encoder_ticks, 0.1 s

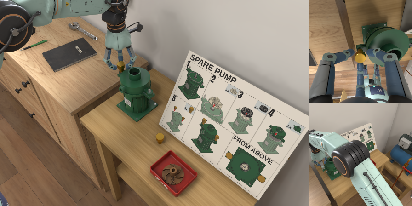R joints -20 43 61 -3 68 136, 580 218 958, -1 0 -100, -43 -90 0, 36, tips 0 -26 147, 22 13 146, -23 13 147. Torso joints 257. Camera 274 -510 1625, 34 56 -75, 84 -54 -2
1818,2538,2741,2014,2825,3601,36,0,-26,147,22,13,146,-23,13,147,257

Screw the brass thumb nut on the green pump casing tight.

1816,2541,2736,2012,2828,3421,37,0,-27,147,24,14,147,-24,14,147,257
